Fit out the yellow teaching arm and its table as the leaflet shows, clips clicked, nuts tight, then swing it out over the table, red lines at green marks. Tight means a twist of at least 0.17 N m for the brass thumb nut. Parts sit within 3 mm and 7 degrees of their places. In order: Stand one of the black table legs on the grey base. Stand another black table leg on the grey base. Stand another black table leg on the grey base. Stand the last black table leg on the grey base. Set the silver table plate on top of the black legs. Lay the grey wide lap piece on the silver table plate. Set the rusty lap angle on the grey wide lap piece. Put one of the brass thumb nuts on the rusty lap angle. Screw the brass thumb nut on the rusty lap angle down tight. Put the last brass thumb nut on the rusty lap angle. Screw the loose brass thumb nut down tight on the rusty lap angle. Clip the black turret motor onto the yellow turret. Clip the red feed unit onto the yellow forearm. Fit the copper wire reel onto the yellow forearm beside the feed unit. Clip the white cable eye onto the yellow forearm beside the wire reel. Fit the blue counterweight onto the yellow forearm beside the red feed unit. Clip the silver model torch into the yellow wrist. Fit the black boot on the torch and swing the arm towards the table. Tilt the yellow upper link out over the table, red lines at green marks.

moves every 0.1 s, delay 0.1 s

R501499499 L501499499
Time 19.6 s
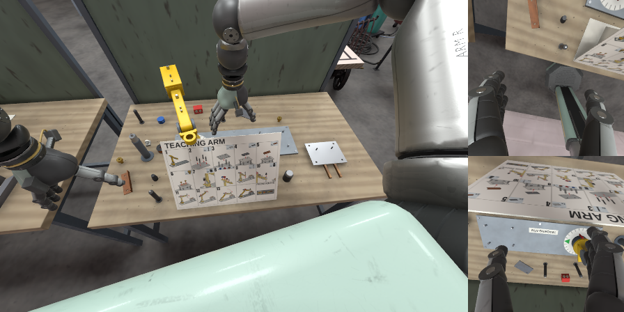C557 R498610355500600499404500473126t500425645i523574647m500574647r477574647e563514328 L405602291500600501596500528126t500576645i523426647m500426647r477426647e373497230

Ri500503499r500503499
Ri500511495r500511495
Ri500520489r500520489
Ri500519489r500519489
Ri500516489r500516489
Ri500511491r500511491
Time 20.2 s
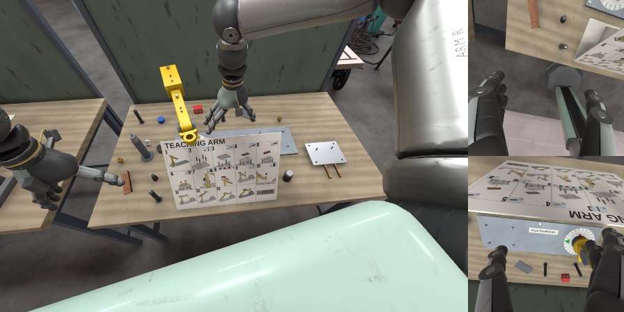C557 R498610355500600499404500473126t500425645i523594636m500574647r477594636e563514328 L405602291500600501596500528126t500576645i523426647m500426647r477426647e373497230

Ri500507494r500507494
hold
hold
R501500502t500504500m500496500
R500500506502499501500t500507500m500493500
R499503510503499501500t500510500m500491500
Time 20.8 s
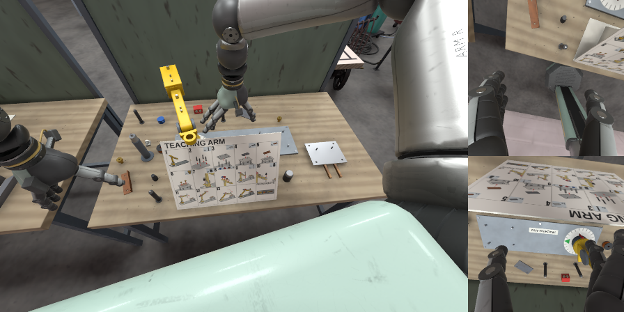C557 R498610356500600499404500473126t500425645i523602629m500572647r477602629e563514328 L405602291500600501596500528126t500576645i523426647m500426647r477426647e373497230

R499506514504499502500t500510500m500490500
R498509517505498502500t500509500m500490500
R498511519506497502500t500508499m500490499
R498512521508496503500t500506499m500489499
R497513523509496504500t500506500m500489500
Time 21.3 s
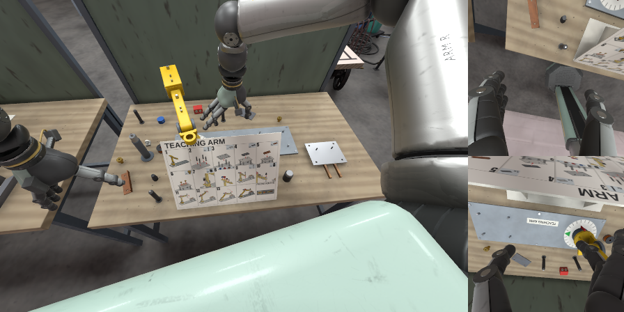C557 R497614364497600507405500470099t500439645i523602629m500557647r477602629e562517329 L405602291500600501596500528126t500576645i523426647m500426647r477426647e373497230

R497514523509496504500t500507500m500489500
R497514523510496505500t500508500m500489500
R497513522511496505500t500509500m500489500e506510503
R498513522512495505500t500509500m500489500e506508502
R497512522512494505500t500509500m500488500e510516504
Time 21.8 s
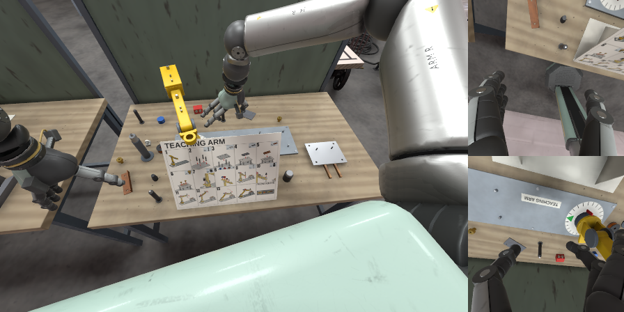C557 R494622378489597524407498462073t500449645i523602629m500540646r477602629e564523331 L405602291500600501596500528126t500576645i523426647m500426647r477426647e373497230

R497512522512494506500t500509500m500490500e514523505
R497513524512495506500t500509500m500495500e512522504
R497512524511495505500t500509500m500496500e508519503
R497511524510495505500t500510500m500498500e506518503
R496510524510495505500t500511499e504517503
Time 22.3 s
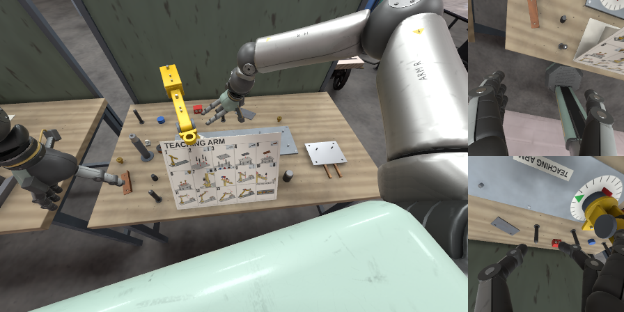C557 R492629392476588542412499453049t500461645i523602629m500528647r477602629e569532333 L405601291500600501596500528126t500576645i523426647m500426647r477426647e373497230

R496510524509496505500t500504499i500499501m500492499r500499501
R496511524508496504500t500512496i500496503m500479493r500496503e500523504
R496511524506497504500t500502500i500501500m500501500r500501500e501526503
R497511525505498503500t500502501e495522503
R497510525505498503500e489517504
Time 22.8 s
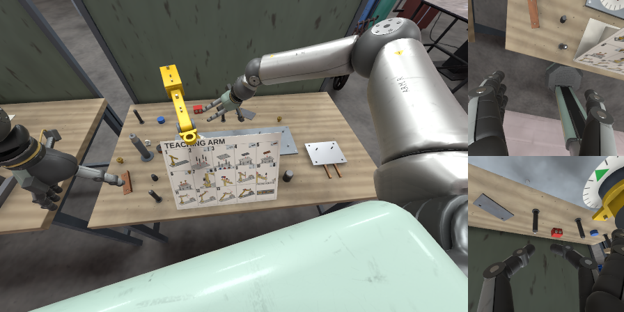C557 R489636406466579552416499446023t500473643i523600631m500514643r477600631e571543334 L405602291500600501596500528126t500576645i523426647m500426647r477426647e373497230

R495510522504498503500t500500501
R496509521503498502500
R497509520
R497508518502499501500
R497508516502499501500
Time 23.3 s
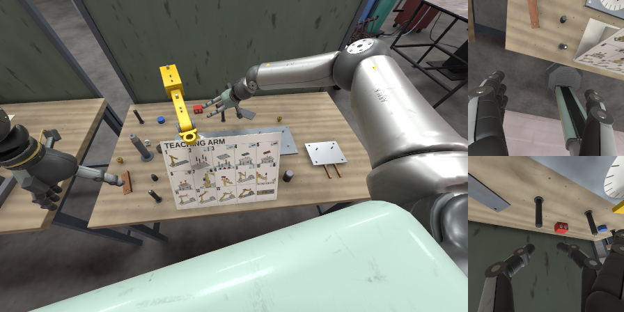C557 R487641419462574555418500443035t500472645i523603629m500525646r477603629e565550336 L405601291500600501596500528126t500576645i523426647m500426647r477426647e373497230

R498507513502499501500
R499506511
R499506510501500501500
R499505508
R500505505
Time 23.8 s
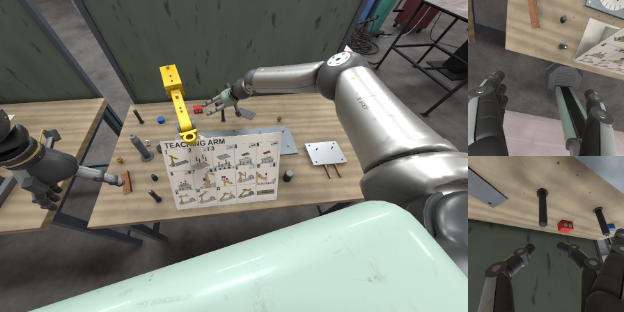C557 R485646427460572556418500442035t500472645i523603629m500526646r477603629e559557336 L405601291500600501596500528126t500576645i523426647m500426647r477426647e373497230

R500503502
R501503500
R501500500
hold
hold
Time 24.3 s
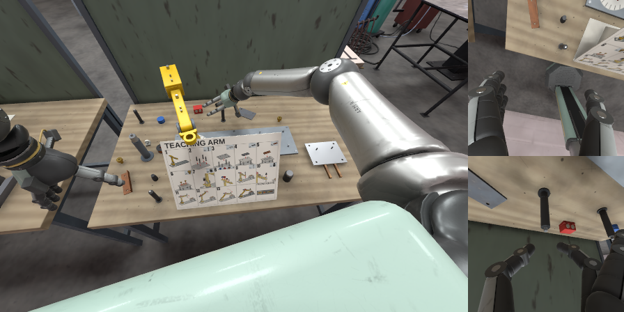C557 R485648429460572556418500442035t500472645i523603629m500526646r477603629e556559336 L405601291500600501596500528126t500576645i523426647m500426647r477426647e373497230

hold
hold
hold
R502498498
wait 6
R499508499500499501500
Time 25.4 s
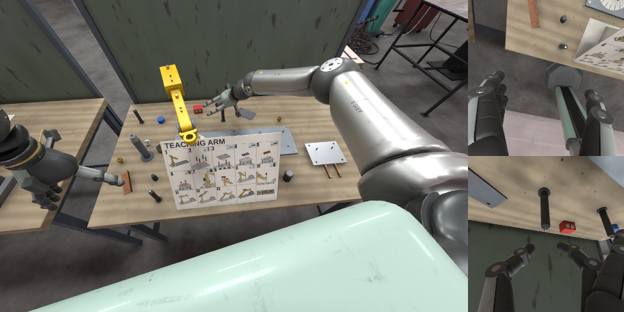C557 R485648429460572556418500443035t500472645i523603629m500526646r477603629e557559336 L405602291500600501596500528126t500576645i523426647m500426647r477426647e373497230

R498516499t500502500m500499500
R499521498t500506500m500495500
R500520499t500509500m500492500
R501519499t500511500m500490500
R500516499t500511500m500489500
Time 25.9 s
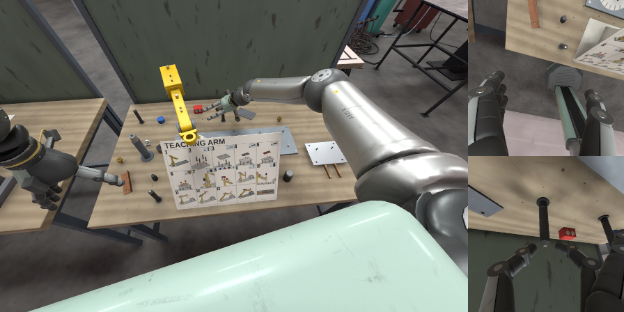C557 R485657429459572556419499442027t500477645i523603629m500521646r477603629e554566335 L405602291500600501596500528126t500576645i523426647m500426647r477426647e373497230

R500509498t500505498i500499501m500494498r500499501
Rt500510496i500495504m500486494r500495504
Rt500515493i500494505m500477489r500494505
Rt500516493i500494505m500477489r500494505
Rt500516493i500494505m500477489r500494505
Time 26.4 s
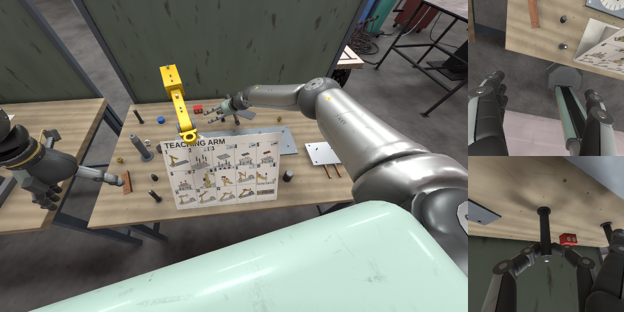C557 R485661429459572556419499442012t500484644i523599632m500514646r477599632e552569335 L405602291500600501596500528126t500576645i523426647m500426647r477426647e373497230

R501498499i500494505r500494505
R501494499i500493505r500493505
R501489499i500494504r500494504
R501483499e501488502
R501479498i500496502r500496502e502484503
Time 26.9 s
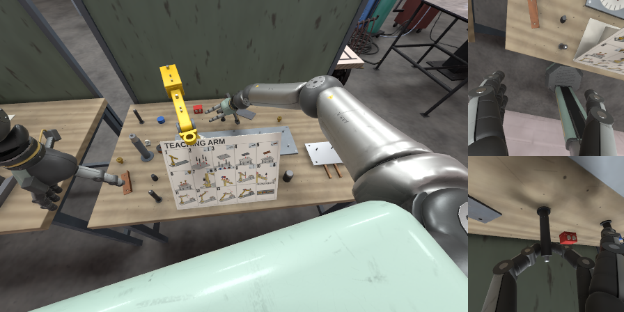C557 R485659429459572556419499442011t500485644i523590639m500514646r477590639e553568335 L405602291500600500596500528126t500576645i523426647m500426647r477426647e373497230

R501477499i500496502r500496502
R501481499i500496502r500496502
R501489499i500495502r500495502
hold
R501499499i500495502r500495502
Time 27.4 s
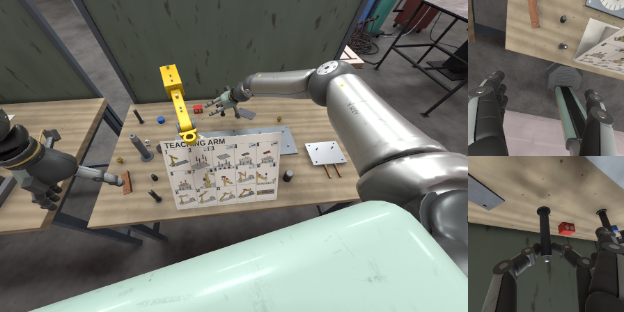C557 R485650429459572556419499442011t500485644i523583643m500514646r477583643e556560336 L405601291500600501596500528126t500576645i523426647m500426647r477426647e373497230

hold
R503498498
R513495492
R526492485499500500500
R542493478
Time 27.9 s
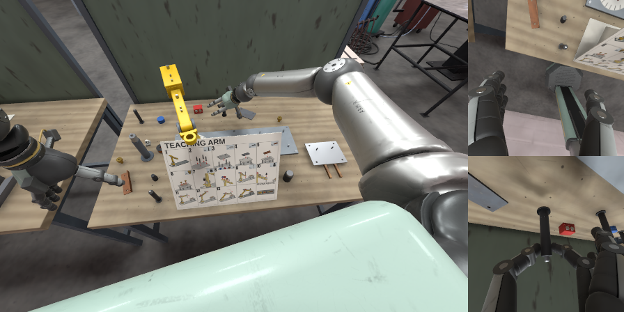C557 R489649427459572556419499442011t500485644i523579644m500514646r477579644e559559336 L405602291500600500596500528126t500576645i523426647m500426647r477426647e374497230

R551496473498500500500e555493490
R556495470
R554492469498500500500
R552490470
R549488472e550496473
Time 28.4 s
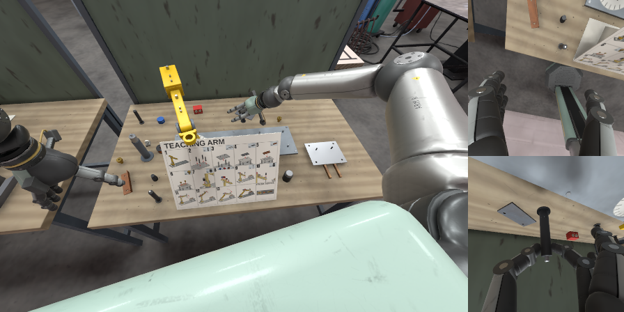C557 R515645412459574554418497442011t500485644i523579644m500514646r477579644e588553329 L405602291500600500596500528126t500576645i523426647m500426647r477426647e373497230

R542490476e542500474
R534493481
R524498487
R516503491
hold
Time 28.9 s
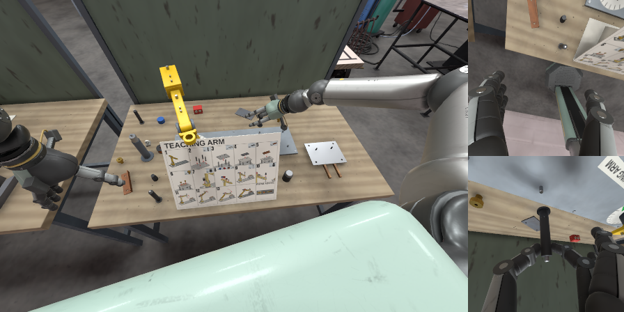C557 R533642402459574554418497442011t500485644i523579644m500514646r477579644e609552316 L405602291500600501596500528126t500576645i523426647m500426647r477426647e373497231

R502500498
hold
hold
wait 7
R499499499
hold
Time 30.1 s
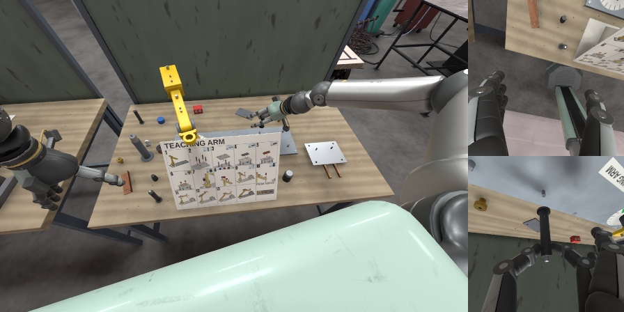C557 R535643401459574554418497442011t500485644i523579644m500514646r477579644e611552315 L405602291500600500596500528126t500576645i523426647m500426647r477426647e373497230

hold
hold
R499504497
R499510496499500499500
R500515497
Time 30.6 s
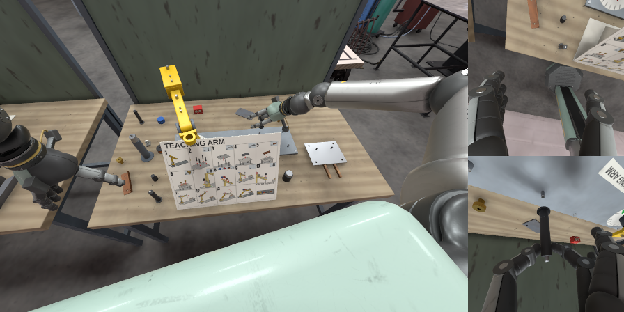C557 R534645400459574554418497442011t500485644i523579644m500514646r477579644e610553315 L405602291500600501596500528126t500576645i523426647m500426647r477426647e373497231

R500517499
R500515499
R500510499
R500506499
R500503499
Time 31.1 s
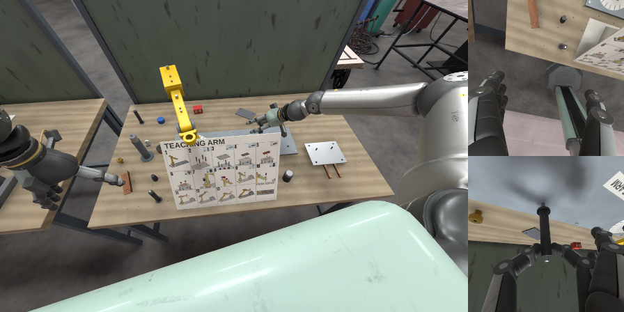C557 R535653400460575553418497442011t500485644i523579644m500514646r477579644e608556317 L405602291500600500596500528126t500576645i523426647m500426647r477426647e373497230

R498503500
R497503501
R498503500
R501503498
R502503497
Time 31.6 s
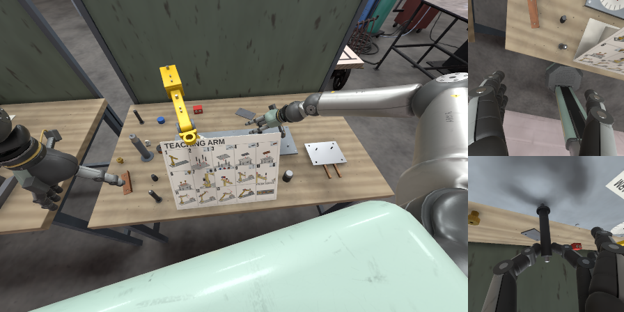C557 R534654401460574553418497442011t500485644i523579644m500514646r477579644e607557318 L405602291500600501596500528126t500576645i523426647m500426647r477426647e373497231

hold
hold
R501503499
hold
R501496499
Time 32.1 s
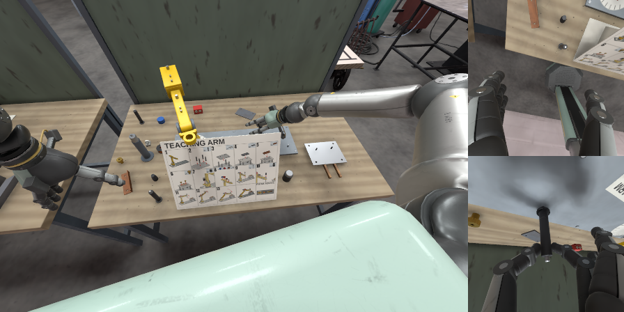C557 R534655401460575553418497442011t500485644i523579644m500514646r477579644e607558318 L405602291500600500596500528126t500576645i523426647m500426647r477426647e373497231

R502491498
R502490497
R500493497
hold
R500499500
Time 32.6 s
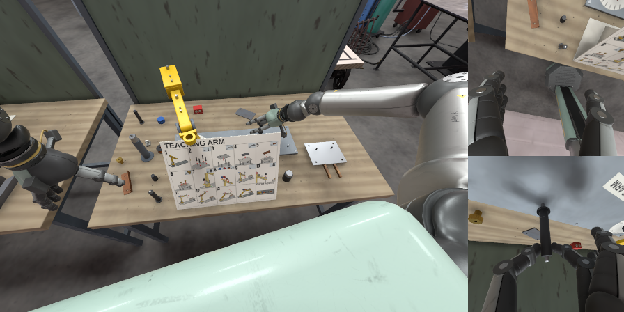C557 R534652400460575553418497442011t500485644i523579644m500514646r477579644e608557317 L405602291500600501596500528126t500576645i523426647m500426647r477426647e373497231

hold
hold
hold
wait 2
R500500500500500501500
R500502501
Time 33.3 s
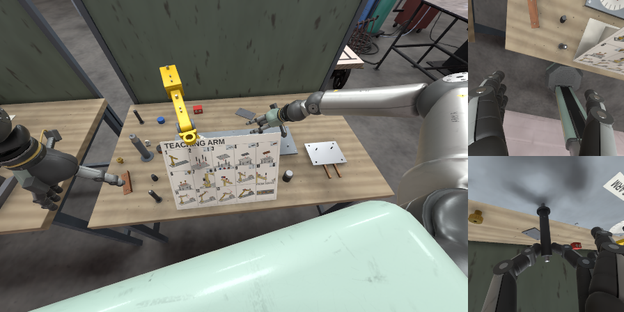C557 R534653400460575553418497442011t500485644i523579644m500514646r477579644e608557317 L405602291500600501596500528126t500576645i523426647m500426647r477426647e373497231

R499503501
R498503500e494499505
R499503499
R500502499
R501501499
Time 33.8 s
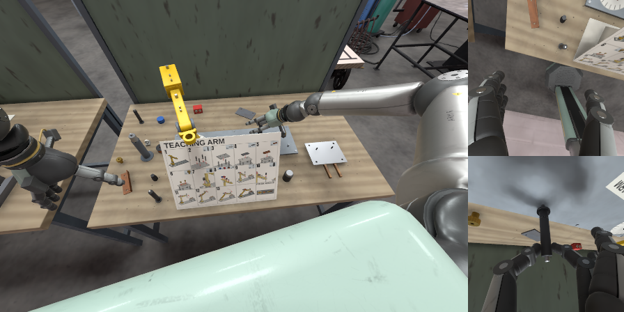C557 R534654401459574553419497442011t500485644i523579644m500514646r477579644e607556318 L405601291500600500596500528126t500576645i523426647m500426647r477426647e373497230

hold
R500499499
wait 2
R500501499
R500504499
R500506498
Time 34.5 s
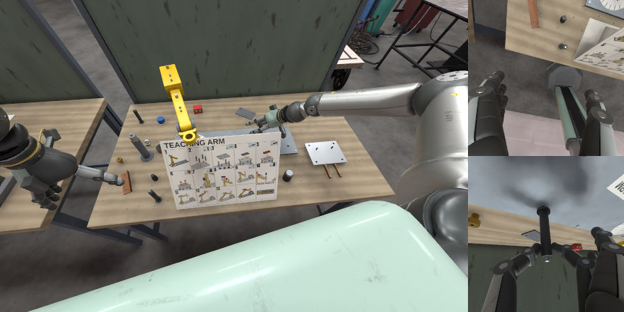C557 R534655401459574553418497442011t500485644i523579644m500514646r477579644e607557318 L405601291500600501596500528126t500576645i523426647m500426647r477426647e373497230

R500505498t500512495m500482492
Rt500504499m500494498
Rt500499500m500501500
hold
Rt500499500
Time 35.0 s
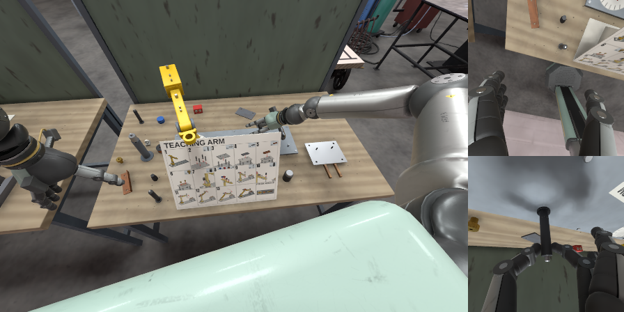C557 R534657401459574553418497442014t500484645i523579644m500516646r477579644e606558318 L405601291500600500596500528126t500576645i523426647m500426647r477426647e373497230

Rm500500499
R500498499t500497500m500502500
R500493499t500492500i500508496m500507500r500508496
R500486499t500492500i500513493m500507501r500513493
R500478499i500514492r500514492
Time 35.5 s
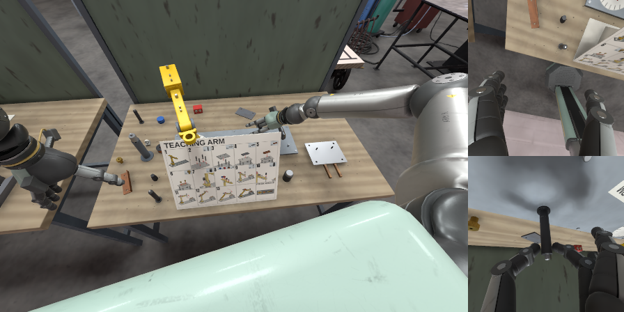C557 R534656401459574553418497442021t500480645i523580644m500519646r477580644e606557318 L405601291500600500596500528126t500576645i523426647m500426647r477426647e373497230

R500472499i500513491r500513491
R500472499i500511492r500511492
R500476499i500508493r500508493
R500486499i500505496r500505496
hold
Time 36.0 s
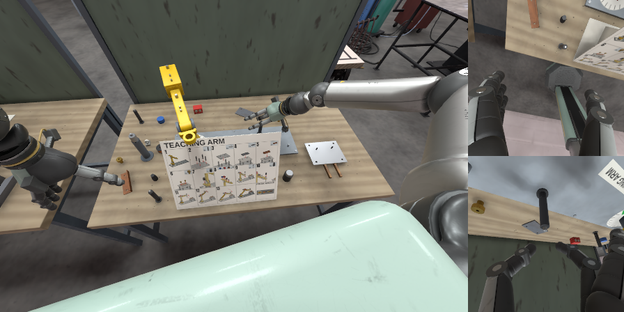C557 R534643401459574553418497442031t500475645i523600631m500524647r477600631e610552315 L405601291500600501596500528126t500576645i523426647m500426647r477426647e373497230

hold
hold
Li500495498r500495498
Li500487494r500487494
Li500481490r500481490
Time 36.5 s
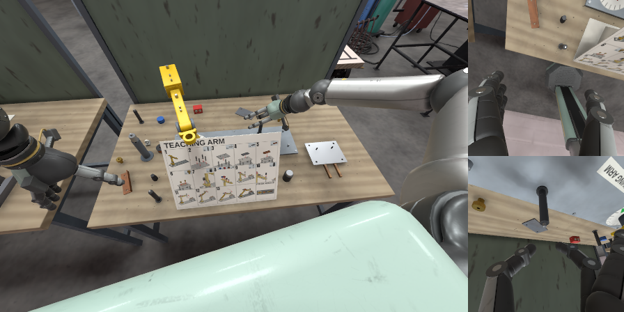C557 R534642401459574553418497442031t500474645i523602629m500524647r477602629e610552315 L405601291500600500596500528126t500576645i523423646m500426647r477423646e373497230

Li500485491r500485491
Li500487491r500487491
Li500489491r500489491
hold
Li500495496r500495496
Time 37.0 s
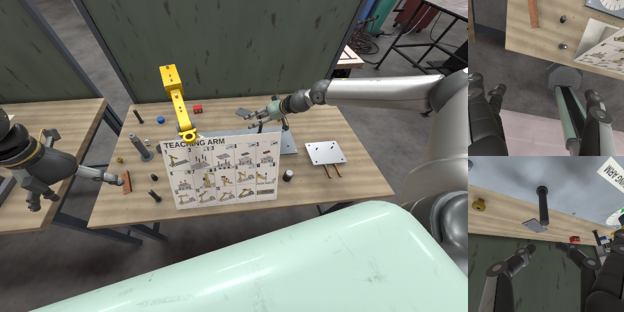C557 R534642401459574553418497442031t500474645i523602629m500524647r477602629e610552315 L405601291500600500596500528126t500576645i523401632m500426647r477401632e373497230

L498499499t500498500m500502500
L487493499501500501500t500495500m500505500
L474488500502500502500t500492500m500508500
L459489500504500504500t500490500m500510500
L447492499506499506500t500490500m500510500
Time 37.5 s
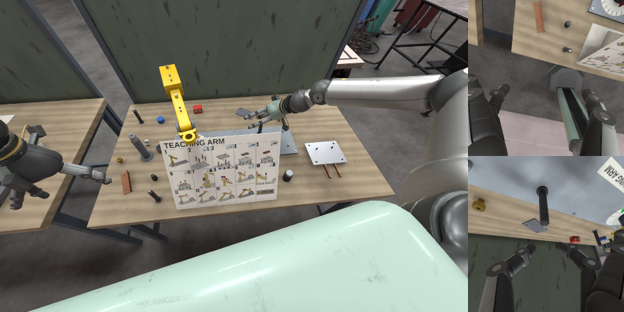C557 R534642401459574553419497442031t500474645i523602629m500524647r477602629e610552315 L397598292498600503596501528118t500569645i523397629m500433647r477397629e372497226

L440493499508499508500t500491500m500510500
L439494499509500510500t500493500m500510500
L440494499511499513500t500494500m500511500
L441493498513499517500t500494499m500511500
L442491496515499522500t500493499m500511500
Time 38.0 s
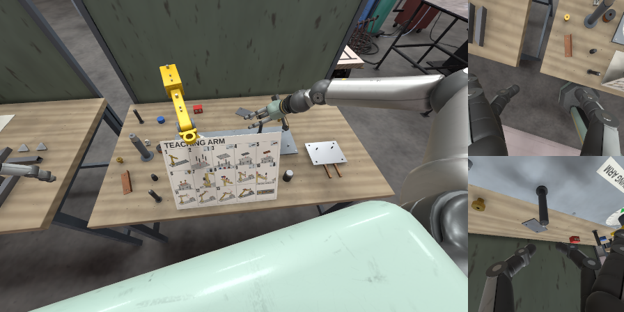C557 R534642401459574553419497442031t500474645i523602629m500524647r477602629e611552315 L364595293481596520594513530090t500557646i523397629m500450647r477397629e367505210

L445490495516499524500t500492500m500511500
L445490494515499524500t500492500m500511500
L448492494512500521500t500491500m500512500
L454494495507500515500t500491500m500512500
L461497496504500510500t500491500m500505500
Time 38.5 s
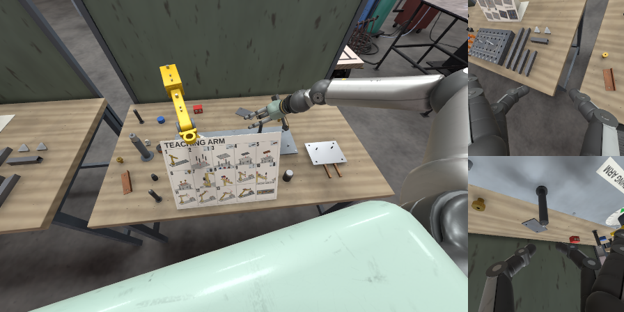C557 R534642401459574553419497442031t500474645i523602629m500524647r477602629e611552316 L334590291448575541584539537063t500547645i523397629m500467647r477397629e364519192

L472499498t500491500m500505500
L482500499t500491500
R501499499 L491499498t500490500
Lt500496500m500502500
Lt500493498i500502501m500513496r500502501
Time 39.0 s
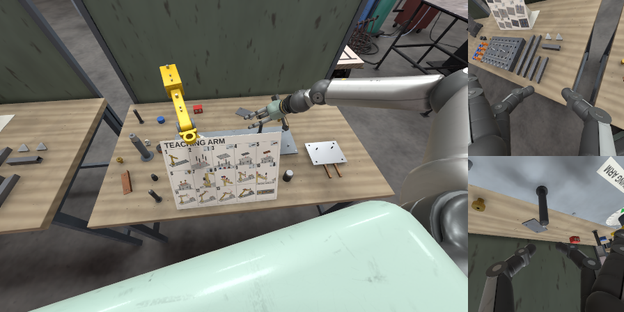C557 R534642401459574553418497442031t500474645i523602629m500524647r477602629e611552315 L323590291443570543582543538044t500534645i523397629m500473647r477397629e365520188

L501499499t500498500i500501500m500501500r500501500
Lt500495500i500499499r500499499
B505499494
B513498482
B522496470
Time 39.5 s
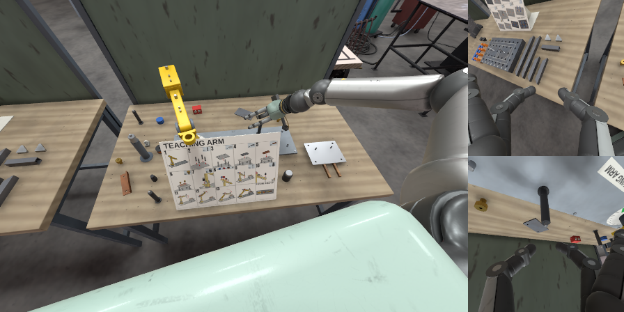C557 R534642402459574553418497442031t500474645i523602629m500524647r477602629e610552317 L322590291443570543582543538036t500529645i523397629m500475647r477397629e365520187

Lm500499500 B530494459
B536492449
B543490440
B548488432
B552487427
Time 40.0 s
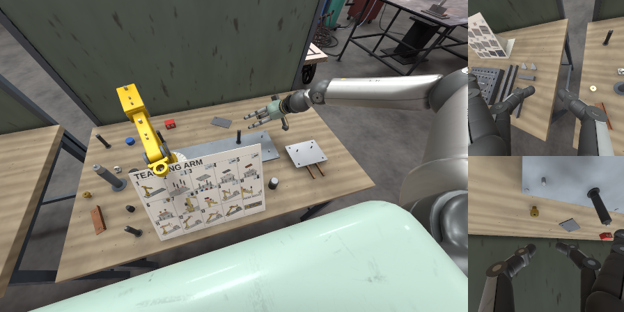C557 R534642402460574553418497442031t500474645i523602629m500524647r477602629e608552317 L323590291443570543582543538036t500528645i523397629m500474647r477397629e366520182

B552487427
B554487425
B552488427
B549488430
B546488434
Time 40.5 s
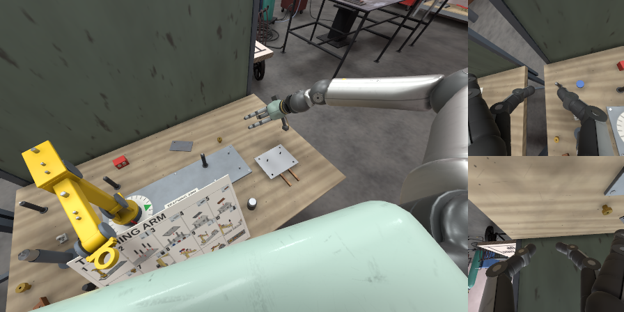C557 R534642401459574553419497442031t500474645i523602629m500524647r477602629e608552315 L323590291443570543582543538036t500528645i523397629m500474647r477397629e366519180

B540491443
B534493452
B527494462
B519496474
B510498486
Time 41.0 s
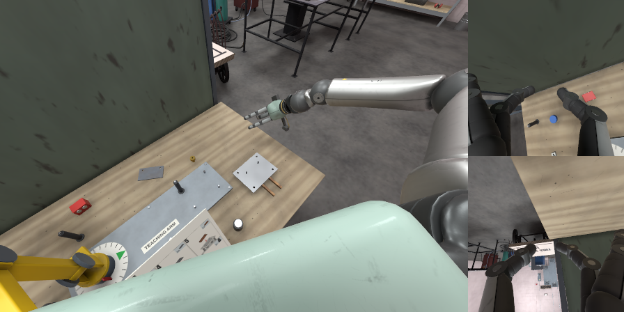C557 R534643400459574553419497442031t500474645i523602629m500524647r477602629e610552314 L323590290443570542582543538036t500528645i523397629m500474647r477397629e365519184

hold
hold
hold
hold
hold
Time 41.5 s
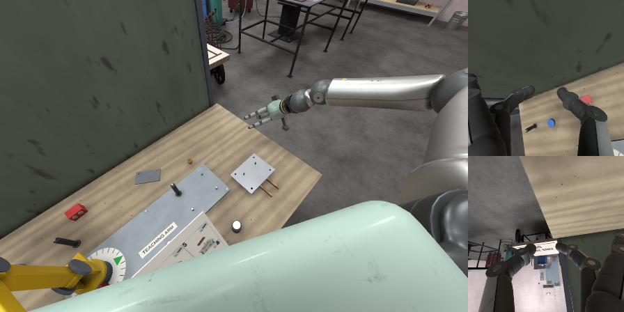C557 R534642401459574553418497442031t500474645i523602629m500524647r477602629e611552316 L323590291443570543582543538036t500528645i523397629m500474647r477397629e365519188

hold
hold
hold
L496507487500498497500
L490517475500495494500
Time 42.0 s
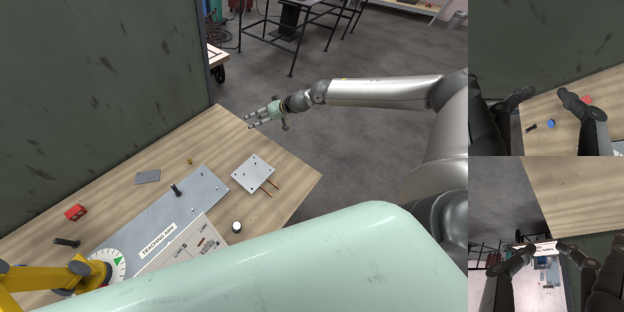C557 R534642401459574553418497442031t500474645i523602629m500524647r477602629e611552315 L322590290443571543582543538036t500528645i523397629m500474647r477397629e365520188

L484527466500492492500
L481535460500489489500
L480538456499487487500
L479538455499487486500
L478538455499486485500
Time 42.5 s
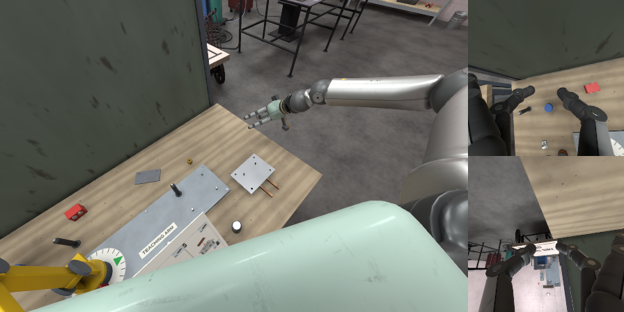C557 R534642401459574553419497442031t500474645i523602629m500524647r477602629e611552316 L313609270452582532580527553036t500528645i523397629m500474647r477397629e368518182

L478538455499485484500
L479537455499486484500
L478536454499488485500
L478535455499490488500
L480533458499491491500
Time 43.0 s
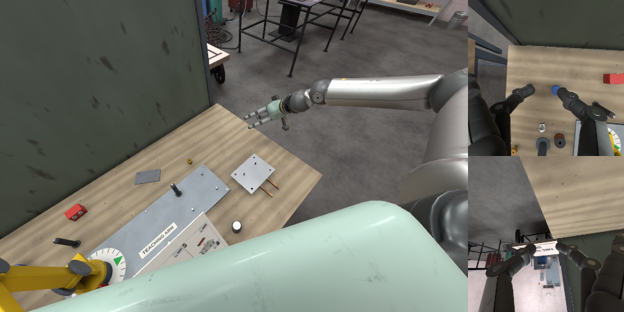C557 R534642401459574553419497442031t500474645i523602629m500524647r477602629e611552316 L300630246471594520569506572036t500528645i523397629m500474647r477397629e366522183

L483529463499494493500
L487524471499496496500
L492519480499498498500
L496514489
L498507495
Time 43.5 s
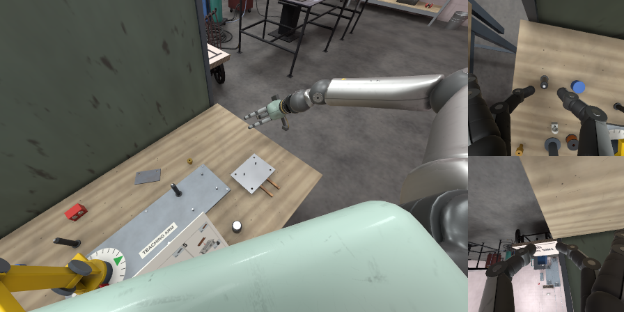C557 R534642401459574553419497442031t500474645i523602629m500524647r477602629e611552316 L293645230479596517563500577036t500528645i523397629m500474647r477397629e362530186

L501502498500499500500
hold
hold
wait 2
L502498499
L502497499
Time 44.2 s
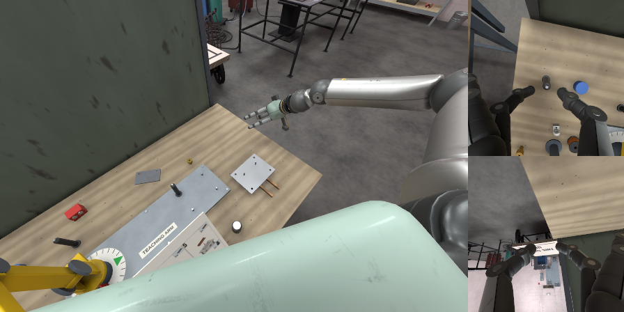C557 R534642401459574553418497442031t500474645i523602629m500524647r477602629e611552316 L292646230479596517563500578036t500528645i523397629m500474647r477397629e361531187

hold
hold
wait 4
L502508500500501500500
L502517501499501500500t500498500m500502500
L501521500499501500500t500495500m500506500
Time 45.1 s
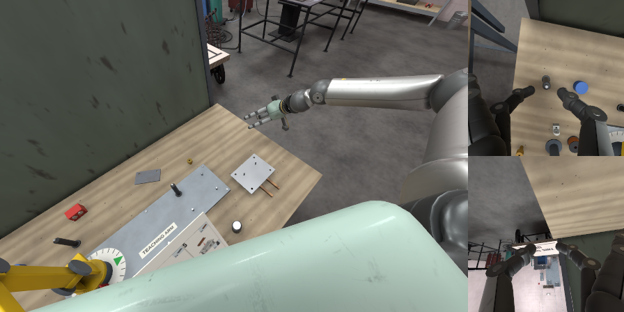C557 R534642401459574553418497442031t500474645i523602629m500524647r477602629e610552316 L292647230479596517563500578036t500528645i523397629m500474647r477397629e361532187

L500521500t500491500m500509500
L501519499t500489500m500511500
L502517499t500491500m500505500
L501509499t500495498i500502502m500508497r500502502
Lt500490496i500506505m500517493r500506505
